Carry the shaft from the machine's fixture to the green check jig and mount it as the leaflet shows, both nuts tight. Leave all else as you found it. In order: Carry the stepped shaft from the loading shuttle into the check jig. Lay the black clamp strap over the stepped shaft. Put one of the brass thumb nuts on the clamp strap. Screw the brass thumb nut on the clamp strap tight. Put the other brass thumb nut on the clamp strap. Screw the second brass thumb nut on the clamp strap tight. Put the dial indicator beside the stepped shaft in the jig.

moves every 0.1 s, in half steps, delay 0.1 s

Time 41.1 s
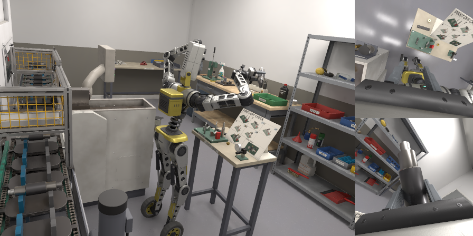C519 R670569724598498520507410457052e617594646 L560582794519598495550486414050e495565828

R492482502 B511500457
B509500463
B508500471
B506500478
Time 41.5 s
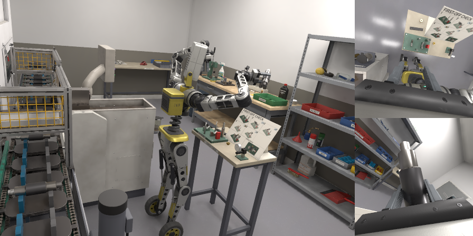C519 R672569709600498508502410456052e612594637 L571582791518598493540486409050e511565832

R494484501 L493500503 B504500485
R493484503 B502500493
hold
hold
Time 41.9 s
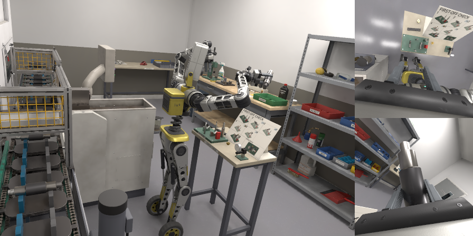C519 R673569706600498506501410456052e611594635 L574582790518598493537486408050e515566833

hold
hold
R493492503501500498500 L496502502500498500496
R490502515499496497500 L499514509500490500500
